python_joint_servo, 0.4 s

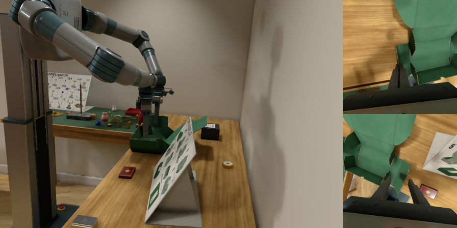R joints 66 22 -100 101 66 -67 68, 500 -3 154, -3 17 -98, 27 -95 -17, 60. L joints 70 60 -119 100 76 -40 49, 473 382 83, 1 -17 -98, 5 -98 17, 2. Torso joints 916. Base. Camera 821 -1318 610, -14 95 -26, 98 16 6
right.servo_j([1.155, 0.381, -1.745, 1.767, 1.159, -1.171, 1.181])
right.gripper.move(0.060)
left.servo_j([1.229, 1.040, -2.080, 1.737, 1.321, -0.691, 0.849])
left.gripper.move(0.002)
torso.move(0.916)
base.move(0.000, 0.000, 0.000)

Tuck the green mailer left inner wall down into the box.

right.servo_j([1.243, 0.272, -1.808, 1.638, 1.325, -1.149, 0.437])
left.servo_j([1.233, 1.040, -2.080, 1.741, 1.324, -0.698, 0.849])
left.gripper.move(0.000)
torso.move(0.915)
